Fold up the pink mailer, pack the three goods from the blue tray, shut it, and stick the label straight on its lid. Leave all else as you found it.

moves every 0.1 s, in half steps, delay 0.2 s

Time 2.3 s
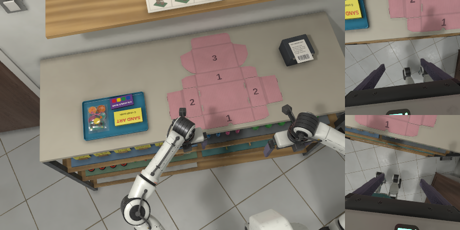C567 R586798337500600500598500522128e649745300 L494815343500600500598500521128e455760281

hold
R500496500 L500496500
R500488500e500488500 L500488500e500488500
R500476500e500474500 L500476500e500474500
R500464500e500462500 L500464500e500464500
R500454500e498458500 L500454500e502458500
R500448500e498458500 L500448500e502456500
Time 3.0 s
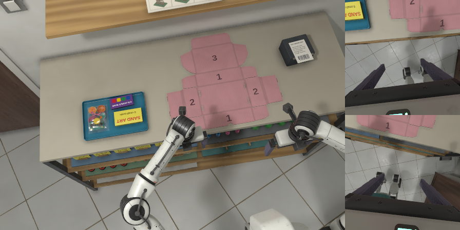C567 R586794337500600500598500522128e649742300 L494811343500600500598500521128e455758281

R500454500e500458500 L500454500e502458500
R500458500e500458500 L500458500e500458500
R500458500e500458500 L500460500e500458500
R500458500e500458500 L500458500e500458500
R500458500e500458500 L500458500e500458500
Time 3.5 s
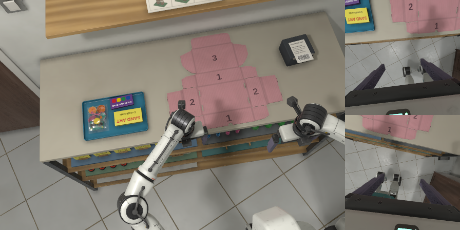C567 R586781337500600500598500522128e649731299 L494798343500600500598500521128e455746281

R500460500e500458500 L500458500e500458500
R500460500e500458500 L500460500e500458500
R500460500e500460500 L500462500e500460500
R500462500e500462500 L500462500e500462500
R500462500e500462500 L500462500e500462500
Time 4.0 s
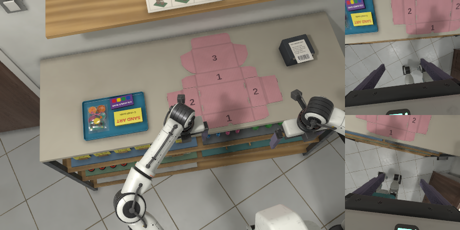C567 R586769337500600500598500522128e649719299 L494787343500600500598500521128e455734281

R500464500e500462500 L500462500e500462500
R500462500e500462500 L500462500e500462500
R500464500e500462500 L500464500e500462500
R500472500e502464502 L500472500e498464502
R500484500e504474503 L500484500e496474501
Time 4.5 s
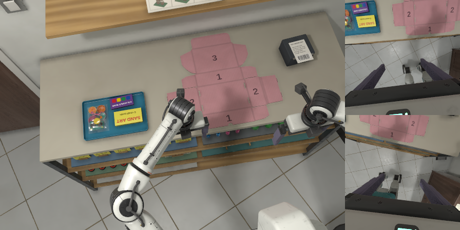C567 R586759337500600500598500522128e649708299 L494776343500600500598500521128e455724281

hold
L500500500
hold
hold
hold
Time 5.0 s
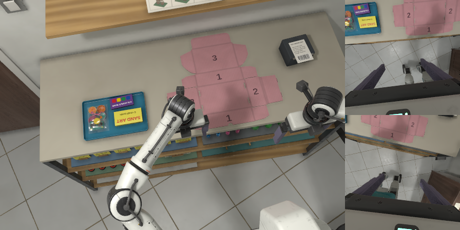C567 R586756337500600500598500522128e649703300 L494773343500600500598500521128e455718281

hold
R496500499500500502500
R489504494497498506500
R479508490492496509500
R470512486490496512500
R461514480486496518500
R454512473484496521500
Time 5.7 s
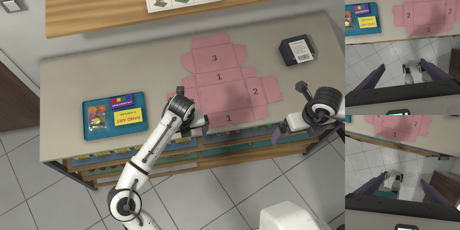C567 R583757336496600497597504523128e650704301 L495773343500600500598500521128e455718281

R449510468481496525500
R442508463476496528500
R437502458473496534500
R433492455471498537500e515546529
R431480454466500538500e515552529
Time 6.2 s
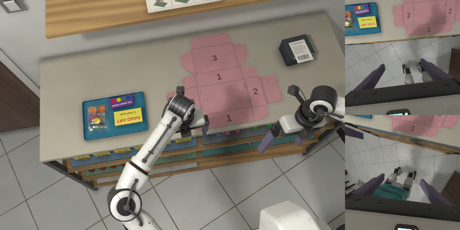C567 R570760329476595481593528524128e651710306 L495773343500600500598500521128e455718281

R433468455464504542500e515552527
R436456460461506544500e520556524
R444442465457508545500e520560522
R450430476453512546500e521564518
R459418492448516547500e522568514
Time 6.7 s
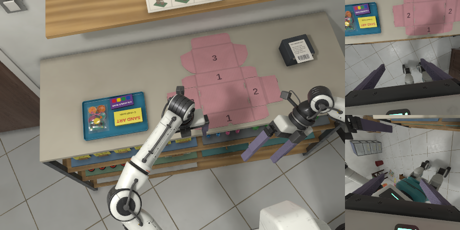C567 R552753317443569455575566508128e655723313 L495773343500600500598500521128e455718281

R472408507447518545500e525570509
R487404528443522544500e526570503
R499404549441524542500e527568497
R513410570437526541500e528572493
R525418592434530538500e529572487
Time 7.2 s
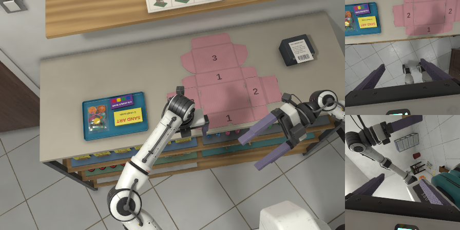C567 R542730316417513446538584460128e661741316 L494773343500600500598500521128e455718281

R535434615428532535500e528566483
R542458634423532532500e524558480
R543490649419534528500
R539526648419532519500
R531564638419526511500e514544480
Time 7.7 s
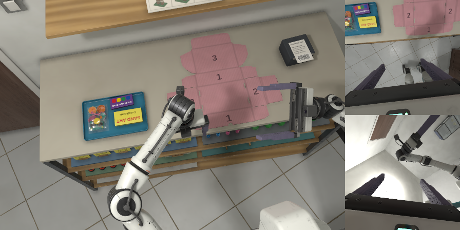C567 R550711344411457483494546411128e669759312 L495773343500600500598500521128e455719281

R519600624416522502500e512534482
R508632607413518496500e507534485
R500660587410512489500e504530489
R494682566407504485500
R490690541403498484500e494522497
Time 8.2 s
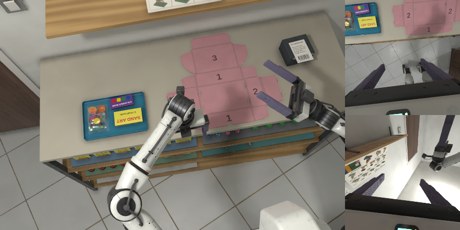C567 R557732380418461541469469410128e672770307 L495773343500600500598500521128e455718281

R492680521403498484500e489520506
R493662503405498484500e485506513
R501640494410500483500
R508618489416504482500
R515598487420510483500
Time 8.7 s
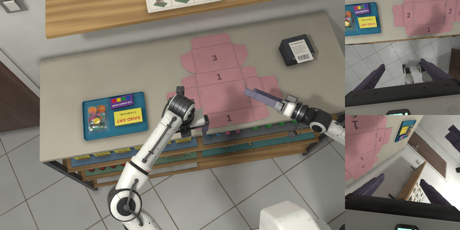C567 R555780389416518552461414467128e670775308 L495773343500600500598500521128e455718281

R521582484426514482500e477478526
R528566481431516479500e477472526
R535552478435518478500e475474526
R537538476441520479500e477474522
R537528476447522478500e478474520
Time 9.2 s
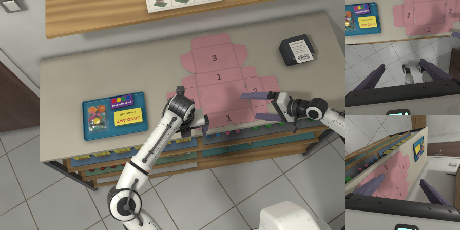C567 R560806385426561528449422536128e664771315 L495773343500600500598500521128e455718281

R537518474451520479500e476474522
R537510474457520480500e481476517
R535504476461520478500e479478516
R533498478467518480500e484478511
R530494479471516482500e486478510
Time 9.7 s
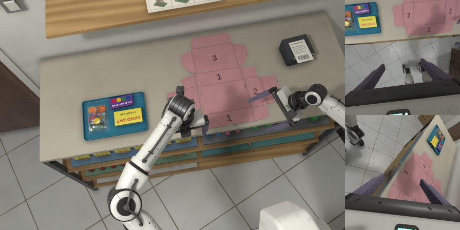C567 R570813378444583505449461577128e659765320 L494773343500600500598500521128e455718281

R528492481474514485500
R524494482480510486500
R517492487484508489500
R514492490487508492500
R511496494491506494500
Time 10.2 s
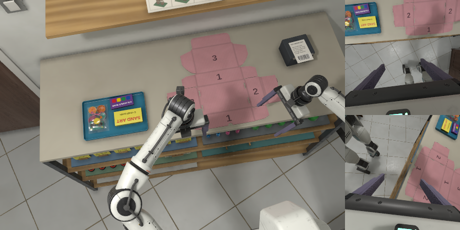C567 R578812373457590489458491590128e655760323 L495773343500600500598500521128e455718281

R507498495495502495500
hold
hold
hold
L529528475504522503460
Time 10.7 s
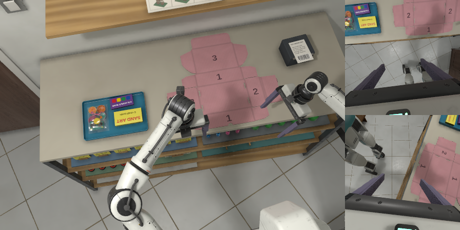C567 R580810371461591483461500592128e653758324 L495773343500600500598500521128e455718281

L558556450505544505460
L568564440507552507460
L570564442507552507460e497504504
L570564444507552507460e506502509
L570564442505552505460e513506517
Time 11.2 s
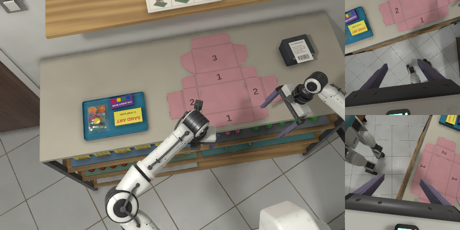C567 R580810371461591484461500592128e653758324 L504783334497600504600503495096e452720280

L570564440505552505460
L570564442505552505460
L570564442505552507460
L570564442507552507471
L572564442507552505500e562506538
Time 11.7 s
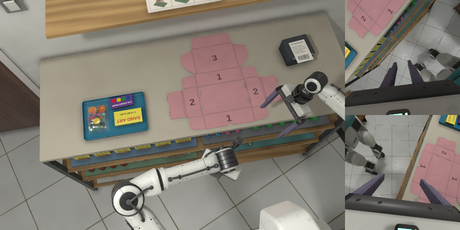C567 R580810371461591484461500592128e653758324 L523800318494599513585512448029e457722285

L572564442505550505500
L572564442505550505500
L567560446505548505500
L541536467504530503500
L512510488500510500500
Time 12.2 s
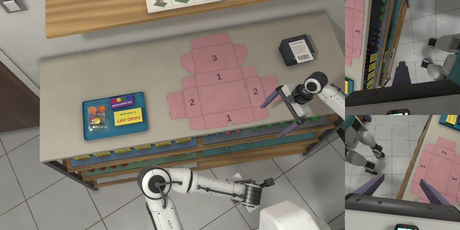C567 R580810371461591484461500592128e653758324 L543818302496598522549521416000e476724296

L498500500
hold
hold
hold
B504500504
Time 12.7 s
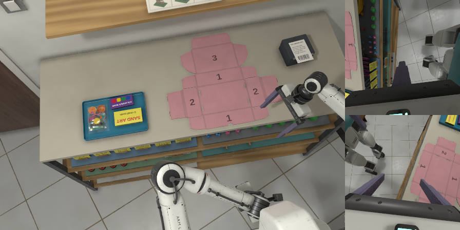C567 R580810371461591484461500592128e653758324 L548823297498597523537522410000e483726299

B515500514
B531501527
R495504505 B545502539
B553502547
B554502549
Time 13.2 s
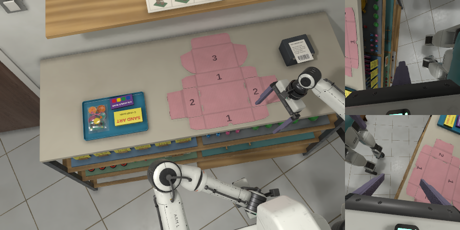C567 R573810377462591483458500591128e648758334 L544823303496597524541523412000e479726302

B549502544
B539501535
B525501523
B511501508
R505496497 B510500492
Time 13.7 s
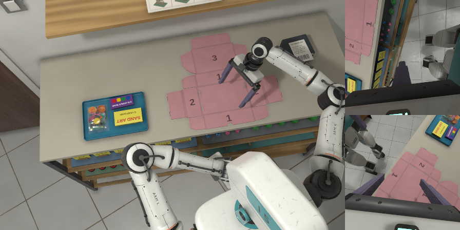C567 R540811404466591475443501582128e621758373 L523823326493597522555522420000e460726314

B522499477
R503504505500502502500 B538499464
L499504508 B549498455
R500502502 B554498451
B553498453
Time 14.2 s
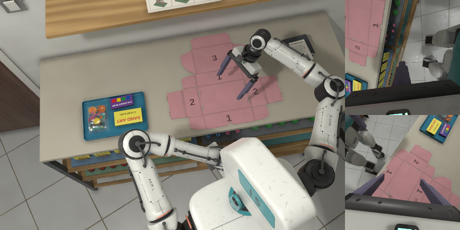C567 R542810415464591478447500585128e622758380 L522823337494597523551523417000e458726328

B545498460
B533499471
B517500485
R497498495 B504500490
L499498496 B498499481
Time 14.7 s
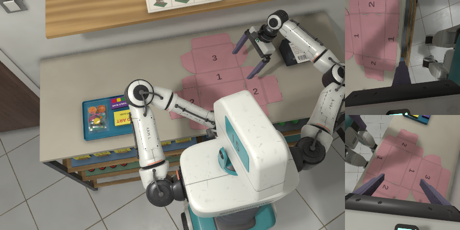C567 R557811439461590484462500592128e631758391 L525823365498597523538522410000e460726366

R502498498 B498500463
R506500501 B499500449
R504500501 L502500500 B500500443
B501500447
B501500458
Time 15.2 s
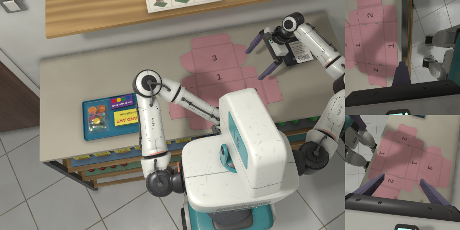C567 R572810436459591488472500596128e640758381 L532823366500597523528522407000e468726375

B500500475
L498500502
R496500501
hold
hold
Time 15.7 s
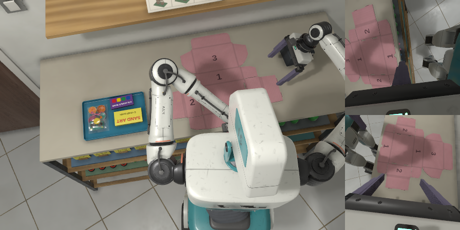C567 R590810430458590494485500599128e650758366 L541823366503597523515522404000e479726383

hold
hold
hold
R449516503500500502462 L500542498
R399532505499500504500 L500586498
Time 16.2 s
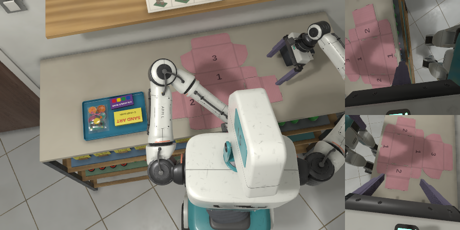C567 R589810430458591493484500599128e649758367 L541823366503597523515522404000e478726383

R378540508499500506500 L500602498
R378536508499500506500e442518538 L500592500
R381536506499500506500e438514535 L500554498
R385538507501500506500e434516534 L498516498
R395546507501500506500 L500502500
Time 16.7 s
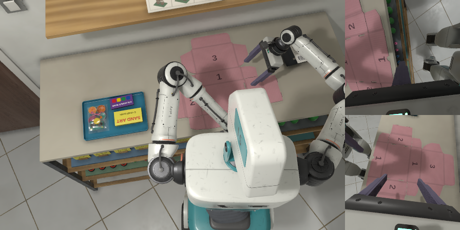C567 R562819432455589492484501599098e638763375 L541844366503597523515522404000e485739387

R409556505501502506500
R440578503
R473596501
R492578500
R500550502
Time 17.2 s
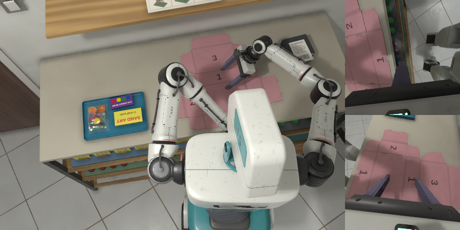C567 R539836433451587492484500599090e622771382 L541845366503597523515522404000e486740387

R500534502
R500528500500500500500e494508499
R502526500
hold
hold
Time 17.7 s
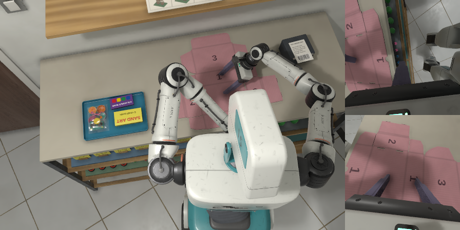C567 R538845434450586492485500599090e619777382 L541845366503597523515523404000e486740387

hold
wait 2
L499500506
hold
hold
L499500504
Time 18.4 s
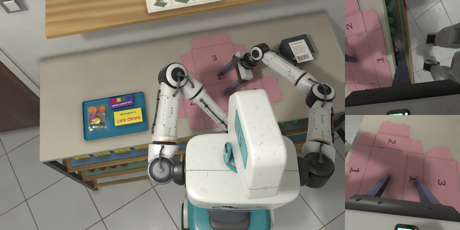C567 R538845434450586492485500599090e619777382 L541845366503597523515523404000e486740387

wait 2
R503524486
R506522471
R508522447
R511522433
R511522439
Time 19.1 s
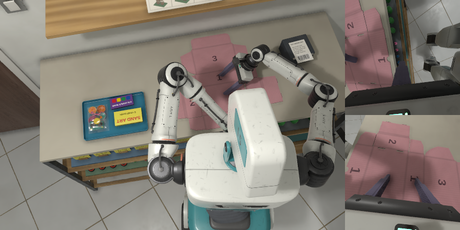C567 R538845431450586493485500599089e621777381 L541845367503597523515522404000e485740387

R509522455
R505520472
R502518488
hold
R503516494
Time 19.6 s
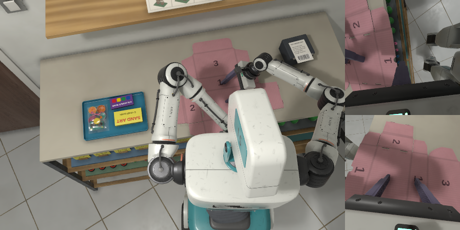C567 R540845422450586493485500599089e630777377 L541845366503597523515522404000e485740387

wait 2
R503504494e502492502
R501492496 L500502502
R497490507 L495512505500502500500
R492494519500502500500 L492524511
R493512515 L492532513
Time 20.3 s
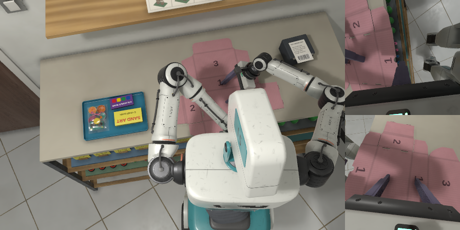C567 R540844421451587492485500599090e630776378 L541845367503597523515522404000e485740387

R497522506 L491528515500502500500
R500516502 L495514515
L497498518e492488499
R502516498 L497484514
R502516498 L498474510
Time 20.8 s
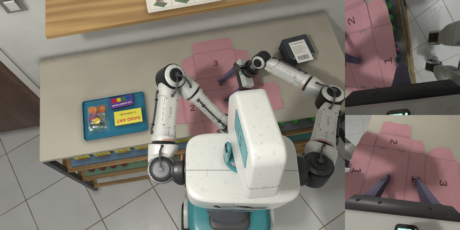C567 R539845424450586493486500599090e627777379 L539851370504597523514522403000e483744388

L497466514
L498458520
L496454530
L496454542
L493460558
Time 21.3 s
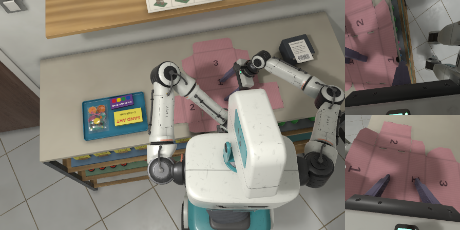C567 R539845424450586493486500599089e627777379 L538843373503598522514521403000e480738387

L491466570
L490478573
L490490565e476492496
L491500559
L489508557
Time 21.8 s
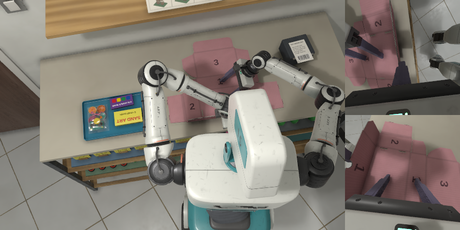C567 R539845425450586493486500599089e627777379 L536834387504597522513522403000e470732385

L490518553
L488518544502498500540
L469476527502498500540
L447434510502496498540
L444430504497490495540e427458464
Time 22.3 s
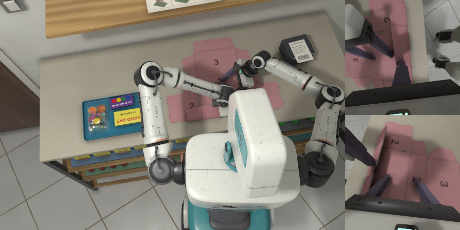C567 R539845425450586493486500599089e627777379 L534836399504598522514521403000e466735385

R501510492 L448452504492482490540
R504476480 L453478511487470485540
R510438467502500498465 L456498518481462480521
R534424458510500502500 L460506519480458478500
R561440444516498503500e595462451 L462506519482458478500
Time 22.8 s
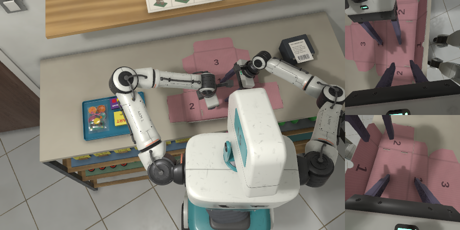C567 R539842422450586493486500599090e628776378 L520823401510598516533512406055e446729377

R575448439520500504500 L461506521482460478500
R573450436518500503500 L461506521482460478500
R562458430516498503500 L459508521482458478500
R552470420512498502500 L461508523482458478500
R536486407 L463508526480460478500e465524471
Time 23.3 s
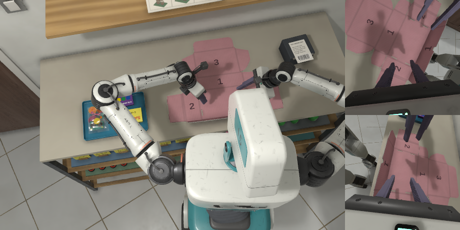C567 R556825406448585507486483598055e652767364 L509825407527596505566485427055e429738370

R518506404500500500500 L464508528480460478500
R487544441 L469512535482458478500
R458576488498498500460e473530536 L472516540482458478500
R448582517498498500460e457534555 L473520544482460478500
R455568522500500500460 L473518544482460478500
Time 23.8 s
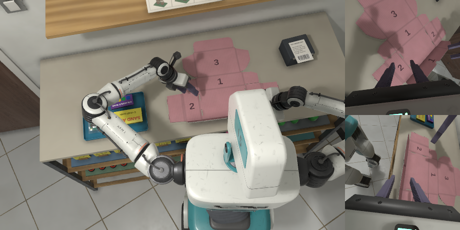C567 R559828387448584511486479597055e664766348 L499827415546589502583458463055e419746362

R475538514500500500460 L476518542482460478500
R493512505500500500468 L476524542483462481500
L481542535487468483500
L489554524490476488500
L495538513495488495500
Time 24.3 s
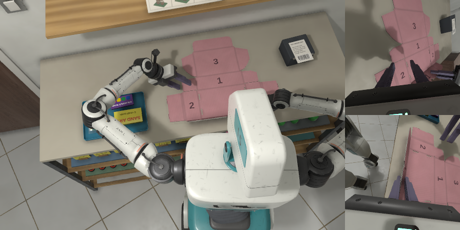C567 R551840390448585511486479597012e656773358 L493834427561579507579439502055e416755360

L499514504
R502498498499500504500
R504492501499500508500 L500500500500500500500
R502488500496500509500
R502488500496500509500 L504500501
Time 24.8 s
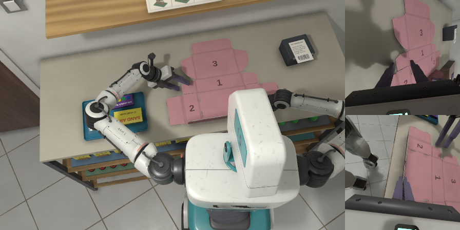C567 R552839390446584511486479597002e657773357 L492840429563577509576436511055e417760361

R502492500 L528498503e512490514
L550494507
R498506500500502498500 L553488512491508502500
R494510499501500494500 L541488512481514505463
R493512497501496492500 L522498512474518507500
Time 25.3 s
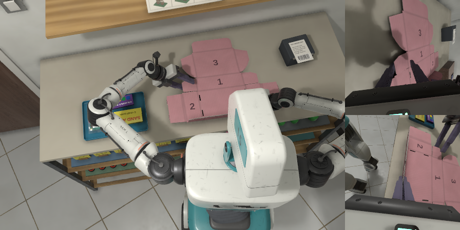C567 R553838391443582510488480597002e659772354 L498839430563577508576436511055e419759364

R494512497501496492500 L504512513470520507500
L504518513471520503500
R498504498 L512516514476518499460
L511512508486512497479
L502508502
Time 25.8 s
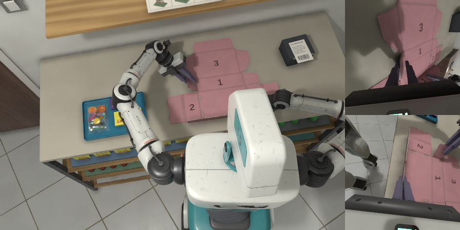C567 R551840391448584512487479597003e657773357 L503841434558578477581443512010e439763380

L496510497
L496510497498500502500
hold
hold
R500500502500500500500
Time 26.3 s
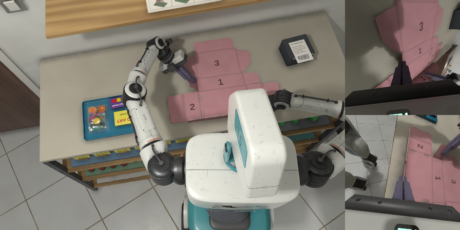C567 R552840391448584512488479597002e657773357 L503841435559576473580442511002e448767383

hold
hold
hold
R500500502500500500537
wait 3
R500502500
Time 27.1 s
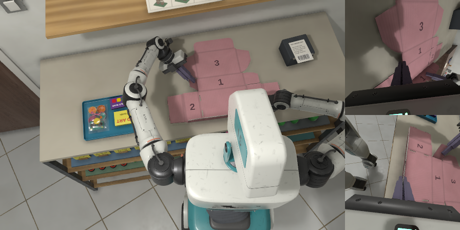C567 R552840391448584512488478597002e657773357 L503841435559576473580441511002e448767383

hold
hold
hold
R502498500498498500500 L498510498500500502500
R511480496498496498500 L498504498510502502500
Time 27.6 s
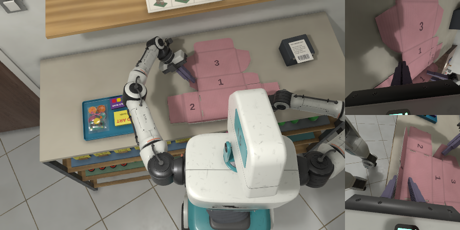C567 R552840391448584512488478597039e657773357 L503841435559576473580441511002e448767383

R523462494 L500498498522502500500e444488475
R534444492500498500500 L501492496535502498500
R541438500498498502504 L500488492546504494500
R553456534489500504500 L496488487553506490500
R561478575480502508500 L497490485556510486500
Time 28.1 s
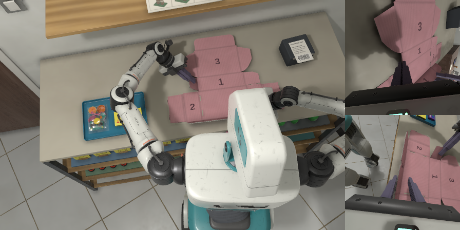C567 R557830389448585511486479597039e660768353 L504840434560579487580440498002e437764378

R564488591475502512500 L497490485560514485500
R564494591477500512500 L497492483562518483500
R565506588483500513500 L497494481563524481500
R566520584489502514500 L497496483563530481500
R568538580495502515500 L495500485564536484500
